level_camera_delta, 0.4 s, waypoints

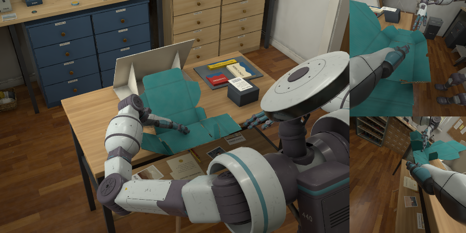R 434 1266 1498, -8 100 -1, -98 -8 -17, 35, tips 73 128 92, 38 177 119, 6 189 125. L -53 1211 1324, 29 80 -52, -67 -22 -71, 35, tips 73 -128 92, 38 -177 119, 6 -190 126. Base. Camera 2101, -2 62 78, 100 2 0

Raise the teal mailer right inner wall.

R455517482499500506501t500500499i501500500m500500500 L497510497491498506485t500500500i499501501m483516514 B500500500
